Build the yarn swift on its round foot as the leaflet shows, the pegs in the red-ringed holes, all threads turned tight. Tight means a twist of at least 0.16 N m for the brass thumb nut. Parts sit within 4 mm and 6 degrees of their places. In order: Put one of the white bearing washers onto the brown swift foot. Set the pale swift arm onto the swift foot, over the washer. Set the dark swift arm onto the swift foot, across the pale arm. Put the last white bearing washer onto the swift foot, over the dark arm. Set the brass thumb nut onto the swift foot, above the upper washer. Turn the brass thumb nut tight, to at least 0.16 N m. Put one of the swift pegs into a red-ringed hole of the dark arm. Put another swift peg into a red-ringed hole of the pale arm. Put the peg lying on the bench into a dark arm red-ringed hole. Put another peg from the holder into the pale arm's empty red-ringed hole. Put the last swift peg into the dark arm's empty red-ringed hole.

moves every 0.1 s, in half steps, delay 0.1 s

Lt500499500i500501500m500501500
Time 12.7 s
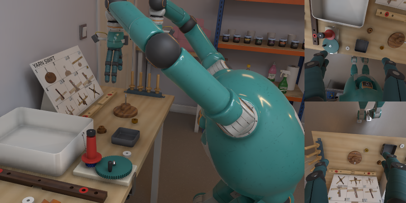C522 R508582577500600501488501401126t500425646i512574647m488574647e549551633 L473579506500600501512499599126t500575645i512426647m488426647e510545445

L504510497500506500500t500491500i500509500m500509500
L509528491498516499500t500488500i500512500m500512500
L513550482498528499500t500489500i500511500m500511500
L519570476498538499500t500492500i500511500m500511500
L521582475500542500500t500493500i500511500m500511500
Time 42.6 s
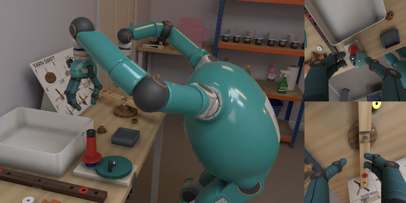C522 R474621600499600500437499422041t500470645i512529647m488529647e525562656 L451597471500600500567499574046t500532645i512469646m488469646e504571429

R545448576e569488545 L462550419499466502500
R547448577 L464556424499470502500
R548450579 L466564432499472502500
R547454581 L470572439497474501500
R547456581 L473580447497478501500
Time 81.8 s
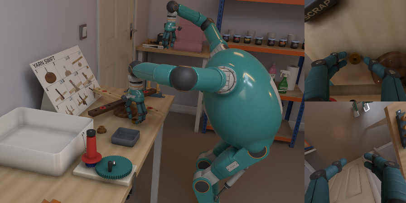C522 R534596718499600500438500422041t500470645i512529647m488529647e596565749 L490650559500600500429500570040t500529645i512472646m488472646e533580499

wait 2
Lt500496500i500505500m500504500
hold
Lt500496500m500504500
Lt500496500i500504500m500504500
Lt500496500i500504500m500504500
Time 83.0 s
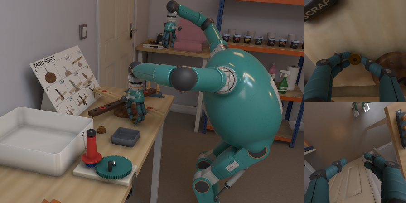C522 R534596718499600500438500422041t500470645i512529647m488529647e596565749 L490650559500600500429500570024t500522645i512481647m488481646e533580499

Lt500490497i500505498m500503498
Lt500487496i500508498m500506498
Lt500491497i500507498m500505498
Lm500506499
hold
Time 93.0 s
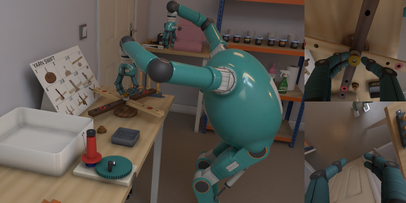C522 R534596718499600500438500422041t500470645i512529647m488529647e596565749 L478628585500600500594500466028t500523645i512479646m488477646e513580520

L501500503501382503500
L499498502501380503500
L499500502500380500500
L499500502500382500500m500502500e502492501
L499500502499382502500
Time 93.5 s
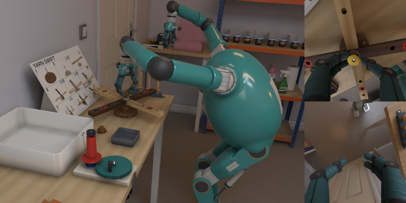C522 R534596718499600500438500422041t500470645i512529647m488529647e596566749 L478628585500600500573500568028t500523645i512478646m488477646e513578520

L499500502499380502500
L499500502501380503500m500501499e501492503
L498500499501382503500
L498500499499382502500
L498500499500382500500i500501499e504488502
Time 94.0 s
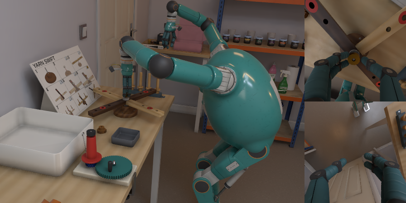C522 R534596718500600500438500422041t500470645i512529647m488529647e596565749 L477628585500600500473500596028t500523645i512478646m488478646e514576520

L498500499501382503500
L498498499501380503500
L500500500500380500500
L499500497500382500500e504488502
L499500497499382502500
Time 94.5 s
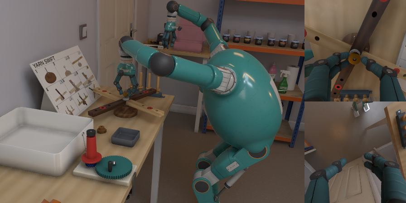C522 R534596718499600500438500422041t500470645i512529647m488529647e596566749 L477628585500600500402500519028t500523645i512478645m488478646e514574521

L501500498499382502500
L501500498499382502500t500501500i500499501m500499501
L501500498499380502500m500498501
L501500498501380503500t500501500i500499501e504490500
L503500499501390503500i500499500
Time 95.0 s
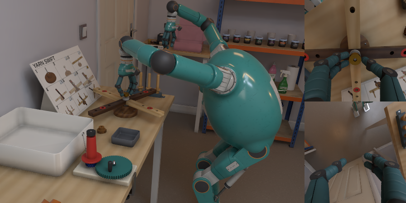C522 R534596718500600500438500422041t500470645i512529647m488529647e596565749 L477628585500600499438500421030t500524645i512477646m488477646e515572521

L503500499500430500500t500501500i500499500
hold
L500500500500496500500
hold
hold
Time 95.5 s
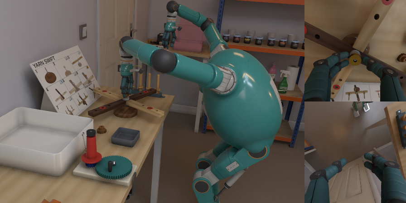C522 R534596718500600500438500422041t500470645i512529647m488529647e596566749 L477628584500600500476500403031t500525645i512476646m488477647e516571520

Lt500497500i500503500m500504500
L498500499500502500500t500496500i500504500m500505500
L498500499500504500500t500496500i500504500m500505500
L500500500t500499500i500504500m500505500
L500500500500502500500t500501500i500504500m500501500
L500500500500510500500i500504500
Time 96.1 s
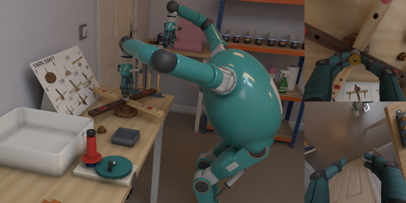C522 R534596718499600500438500422041t500470645i512529647m488529647e596566749 L477628584500600500474500403024t500522645i512480646m488481647e516571520

L500500500501550498500i500501500
L499500502501594498500t500490497i500506498m500508497e496504503
L497502501500614500500t500483494i500512496m500514495
L497500501500618500500t500481492i500514494m500515494
L498500504499620497500t500481492i500515494m500515494e496504503
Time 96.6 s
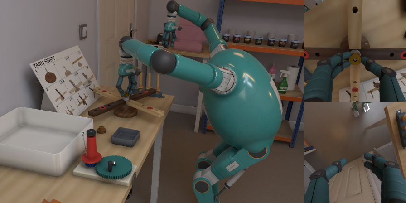C522 R534596718499600500438500422041t500470645i512529647m488529647e596565749 L477628585500600500426500433021t500521645i512482646m488483646e515572520

L498500504499620497500t500481492i500516494m500516494
L498498504500618500500t500480492m500517494
L500500504500618500500t500477490i500519492m500518493
L500500504501620498500m500519492e497504501
L500500504501620498500t500478490
